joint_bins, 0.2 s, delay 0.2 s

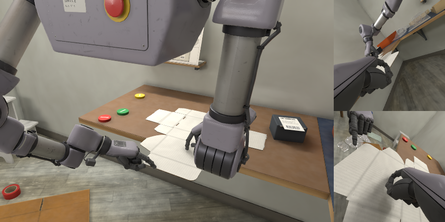R joints -6 -3 94 -156 84 98, 338 -76 842, -3 -17 -99, 17 97 -17, 0, tips 33 78 94, 26 110 121, 5 41 64, -11 37 59, -27 36 54. L joints -49 1 94 -90 40 59, 138 93 818, 21 -26 -94, -60 72 -34, 0, tips 32 -78 94, 26 -110 122, 5 -40 64, -11 -38 58, -27 -36 54. Torso joints 587. Base. Camera -383 -290 1350, 81 42 -42, 46 -89 2

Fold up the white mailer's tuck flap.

128 128 127 128 127 128 0 128 128 128 128 128 128 128 128 128 128 128 128 128 128 128 131 126 129 125 127 132 0 128 128 128 128 128 128 128 128 128 128 128 128 128 128 128 128 128 128 128
